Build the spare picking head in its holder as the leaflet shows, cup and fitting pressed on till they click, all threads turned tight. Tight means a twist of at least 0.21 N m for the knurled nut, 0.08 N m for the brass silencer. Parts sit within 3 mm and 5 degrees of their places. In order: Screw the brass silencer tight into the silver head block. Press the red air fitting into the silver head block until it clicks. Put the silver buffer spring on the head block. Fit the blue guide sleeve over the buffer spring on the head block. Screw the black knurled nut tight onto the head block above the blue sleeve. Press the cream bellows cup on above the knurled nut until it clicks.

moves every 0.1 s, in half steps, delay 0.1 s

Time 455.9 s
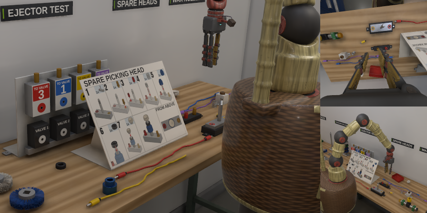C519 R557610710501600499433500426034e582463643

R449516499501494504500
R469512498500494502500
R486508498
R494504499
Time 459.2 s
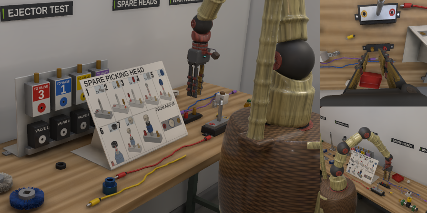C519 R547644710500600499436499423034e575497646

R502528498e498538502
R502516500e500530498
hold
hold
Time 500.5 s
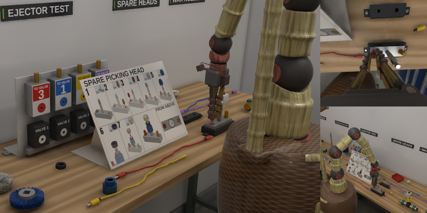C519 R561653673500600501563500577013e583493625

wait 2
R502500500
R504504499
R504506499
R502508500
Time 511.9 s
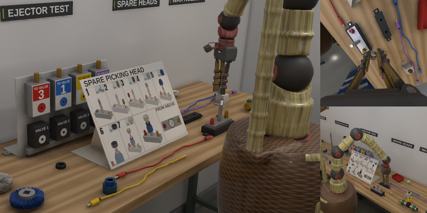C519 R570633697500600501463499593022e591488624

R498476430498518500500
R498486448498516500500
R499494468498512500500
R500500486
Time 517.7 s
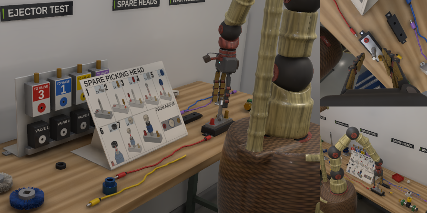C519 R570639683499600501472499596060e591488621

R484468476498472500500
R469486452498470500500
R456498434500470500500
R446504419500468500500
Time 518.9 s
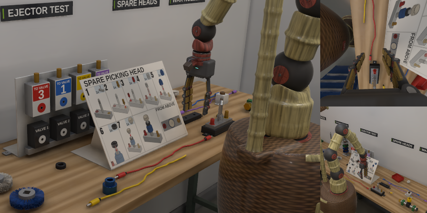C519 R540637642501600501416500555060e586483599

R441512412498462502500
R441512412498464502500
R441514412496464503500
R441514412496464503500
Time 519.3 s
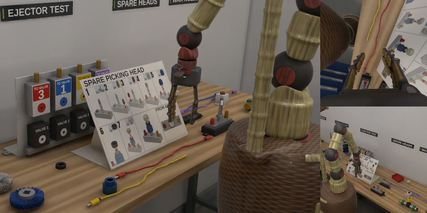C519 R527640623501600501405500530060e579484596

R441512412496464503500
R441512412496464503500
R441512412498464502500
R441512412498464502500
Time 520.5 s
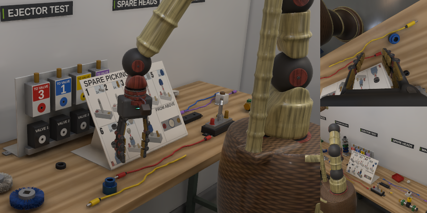C519 R487650567500600500411501454060e549496576

R451514428498472500500
R464512447498472500500
R476510463498476502500
R487506480496486503500
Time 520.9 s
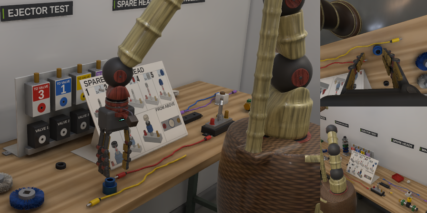C519 R477654552501600501423501436060e541502568

R497504490
hold
hold
R502500500
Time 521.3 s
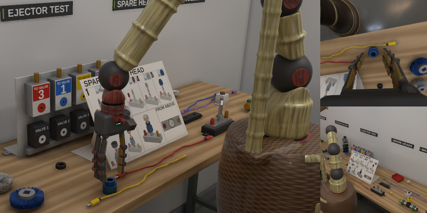C519 R475655549500600499427500432060e539504567

R502514502
R501530504
R501538504
R502536502
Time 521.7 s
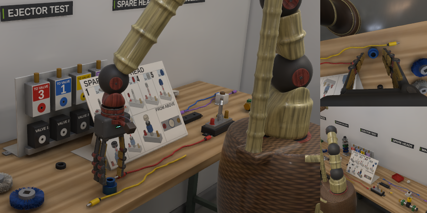C519 R474660550500600499427500432060e535507566

R504524501
R504512499
R504502499
hold
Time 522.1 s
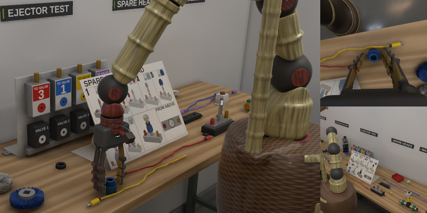C519 R474665550500600499427500432060e533510566

R502496500
hold
R502496500500500500477
hold
hold
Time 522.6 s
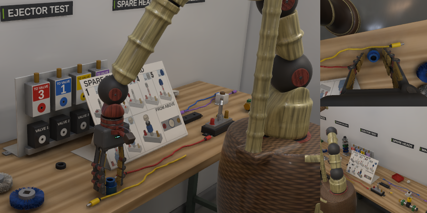C519 R474665550500600499427500432060e533510566

hold
hold
hold
hold
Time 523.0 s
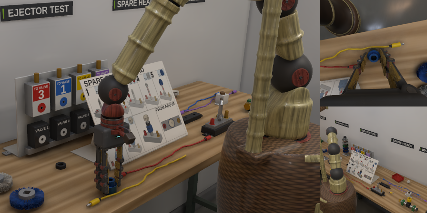C519 R474665550500600499427500432041e533510566

hold
R502494500500500500495
R505480503500504500500
R510464511500510502500
R527454532500512502500
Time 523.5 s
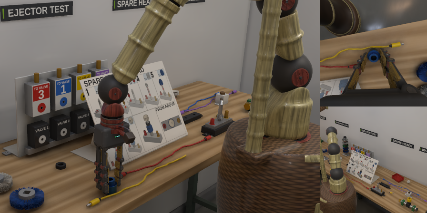C519 R475664550501600499426500433040e534509566

R545454556500512500500
R555460575500512498500
R561468584502512498500
R563474588502514498500
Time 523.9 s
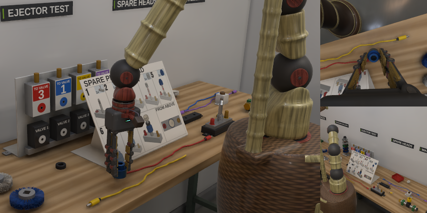C519 R484654563499600498420499440040e546499576

R565476587502514500500
R565478587502514500500
R565478587502514498500
R565478587502514498500
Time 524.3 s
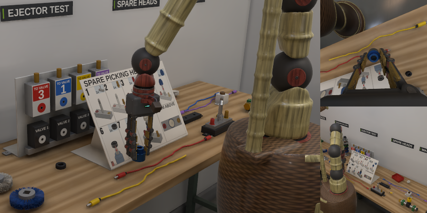C519 R497650582499600498414498449040e557492585

R563478588504516497500
R565478587504516499500
R566476589502514500500
R566476589502516498500
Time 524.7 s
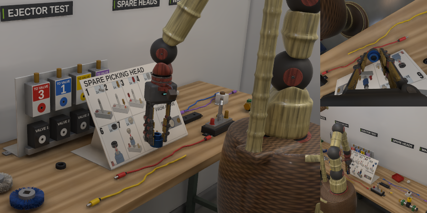C519 R511646601499600498409498459040e569488592

R564476590502516498500
R564478590504516497500
R566478589504516497500
R565478587504514497500
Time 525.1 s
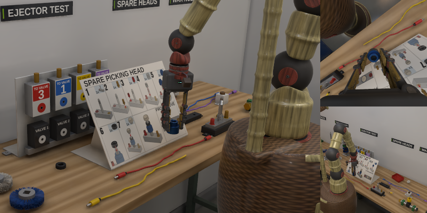C519 R523642617499600498405498469040e577485595

R565476587502514498500
R566476589502516498500
R564476592504516497500
R564478592504514497500
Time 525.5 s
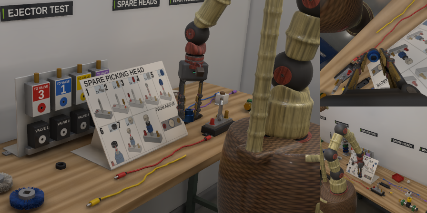C519 R536637636499600498402498480040e585483598

R566478589502514498500
R566478589502514498500
R566476589504514497500
R566476589504514497500
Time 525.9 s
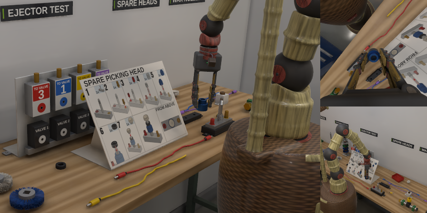C519 R551633657499600498400499492040e590483604

R565478587502514498500
R561480584502512498500
R556484577502512498500
R543490560502512498500
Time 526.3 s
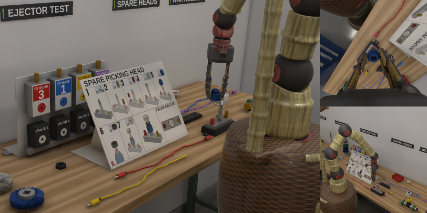C519 R564629675499600499400499501040e592483610

R530494542502510498500
R518500524502506498500
R507504509
R502502502
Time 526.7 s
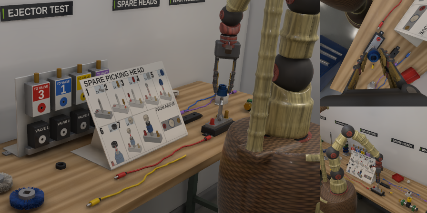C519 R570629683500600499400500507040e593484614

hold
hold
R502508500
R502522500
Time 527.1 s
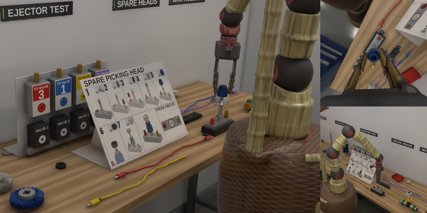C519 R570629683500600500400500507040e593484614

R502530500
R502530500
R502542498
R501554496
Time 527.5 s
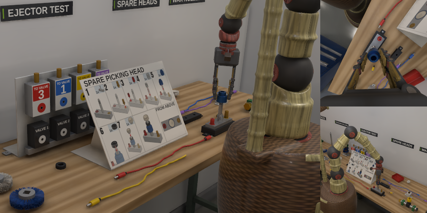C519 R570637684500600499400500507040e591487619

R502552498
R502540498
R502524498
R502512498
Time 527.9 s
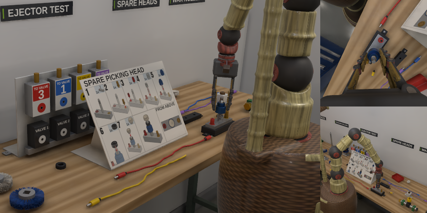C519 R570648683500600499400500507040e588492627

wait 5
R502496498
R502498498500500500514
hold
hold
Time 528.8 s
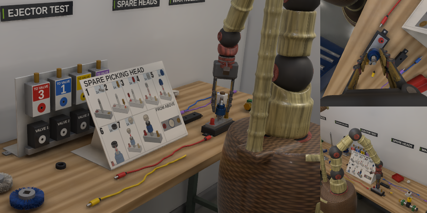C519 R570648683500600499400500507040e588492628

hold
hold
hold
R500496500
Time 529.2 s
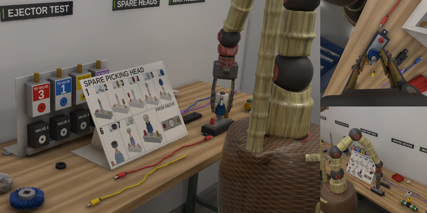C519 R570648683500600499400500507051e588492628

hold
R502490498
R502476498
R502454498500498502500
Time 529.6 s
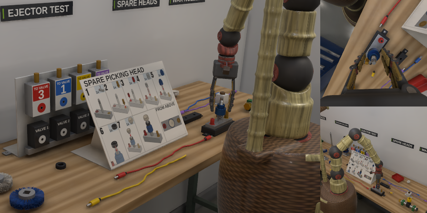C519 R570647683500600499400500507054e588492627

R502434498500494500500
R499428496500492500500
R492440489500490500500
R478454477500490500500
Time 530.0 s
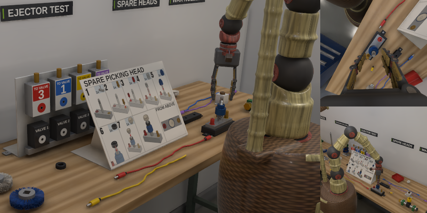C519 R570634683499600500400499503054e591487619

R458466460500488500500
R441472440498488500500
R431474429498488500500
R426476422498488500500
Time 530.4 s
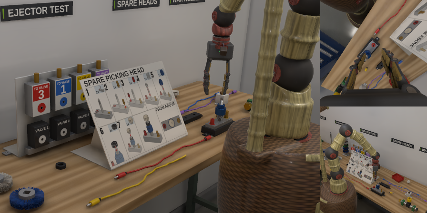C519 R560628673500600500400500494054e591483609

R424478420498488502500
R424478422498488502500
R424478422498488502500
R424478422498488502500
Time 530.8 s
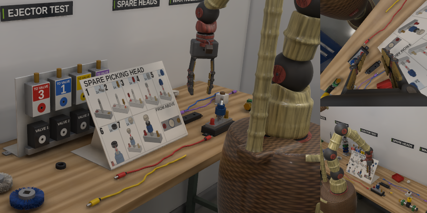C519 R541623655501600500401501484054e590481598

R424480422498488502500
R424480422496486503500
R424478422496486503500
R424478424498486502500
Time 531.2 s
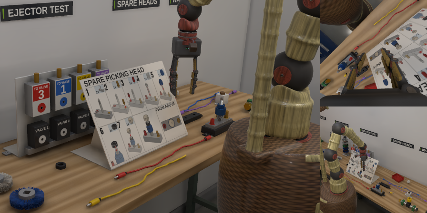C519 R526619641501600500403501475054e589480594

R424478424498486502500
R424480422496486503500
R424478422496486503500
R426478422496486503500
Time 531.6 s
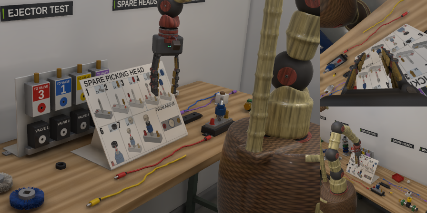C519 R509615624501600500406501465054e585480592

R424478422498486502500
R424478422498486502500
R422478422498486502500
R422478424496486501500
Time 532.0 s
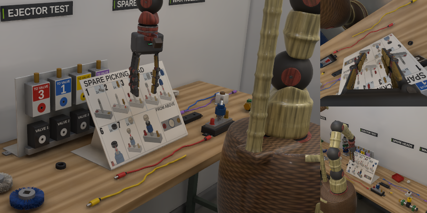C519 R493611608500600501410501456054e578481590

R421478429496486501500
R416478436498486502500
R409478443498486502500
R404480449498486502500
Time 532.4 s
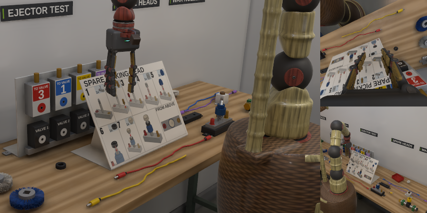C519 R472606592501600500416501445054e563484586

R401480462498486502500
R399482472498486502500
R396488481498486502500
R403508488498488502500
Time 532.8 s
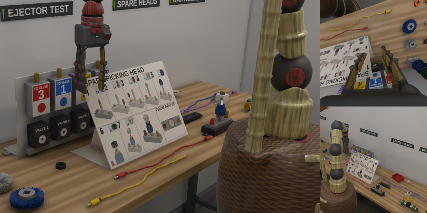C519 R452603586501600500422500438054e551489585

R416536492498488502500
R437566495500488502500
R457588496500488502500
R475600498501486504500
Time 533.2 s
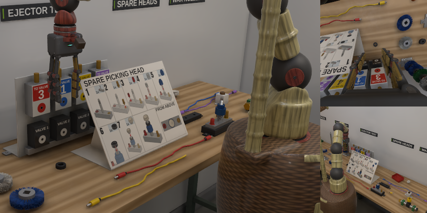C519 R434616584502600499428501430054e530503584

R492606499501486504500
R500606500500488502500
R504608499500490502500
R504606499500490502500
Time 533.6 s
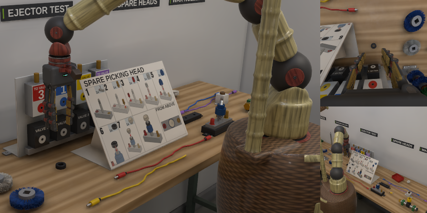C519 R432640584501600500435500424054e521513584

R504600501498488502500
R504586501498488502500
R506564501500490502500
R506540499500492502500
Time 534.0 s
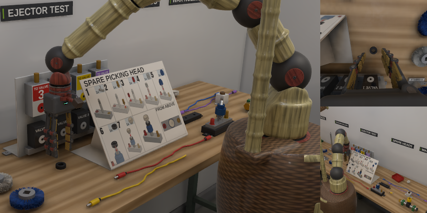C519 R432657584501600499441500419054e516521584

R504522499
R504510499
hold
hold
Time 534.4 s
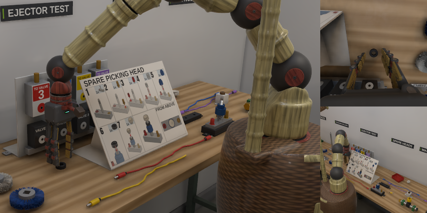C519 R433662584500600499443499418054e514525584

hold
hold
hold
R504494501
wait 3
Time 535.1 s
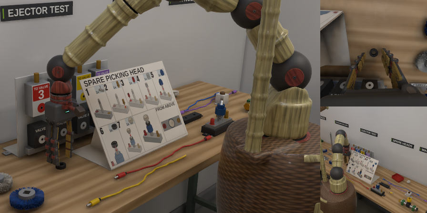C519 R433662584500600499443499418054e514524584

R502506500
R502516500
R504520499
R502516500
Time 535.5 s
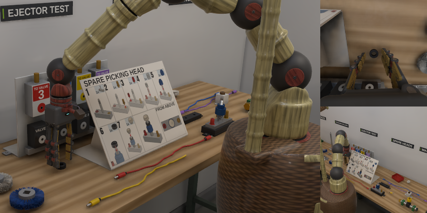C519 R433665584500600499443499418054e513526584

R504510499
R504504499
hold
hold
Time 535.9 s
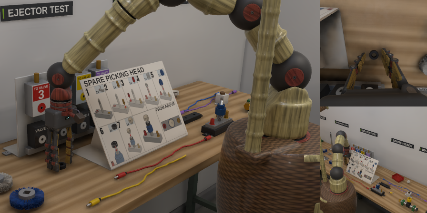C519 R433667584500600499443499418054e512527584

hold
R502496500500500500470
hold
hold
R504496499
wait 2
